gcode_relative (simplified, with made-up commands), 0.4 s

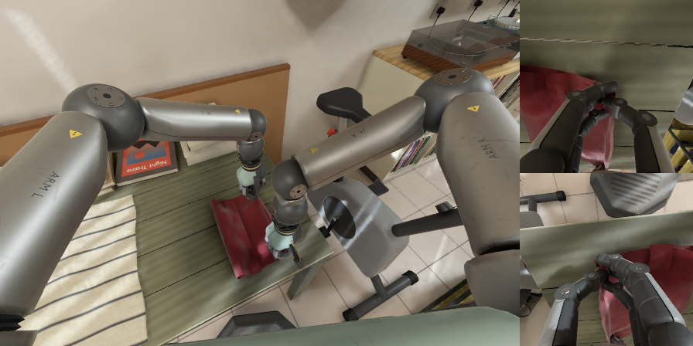R 365 -103 41, 0 1 -100, -31 95 1, 0, tips 0 -7 143, 23 -5 143, 0 9 149, -23 -2 144. L 573 -33 41, 1 1 -100, 30 -95 -1, 0, tips 0 5 143, 23 7 143, 0 -10 149, -23 2 144. Base. Camera 147 -23 663, 63 -6 -77, -10 -99 -1

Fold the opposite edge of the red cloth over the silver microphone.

T1 G91 G1 X-7.0 Y21.1 Z27.9 A-0.4 B-0.4 C-0.4 S0.0
T2 G91 G1 X-6.4 Y21.3 Z26.9 A-0.5 B0.1 C0.0 S0.0
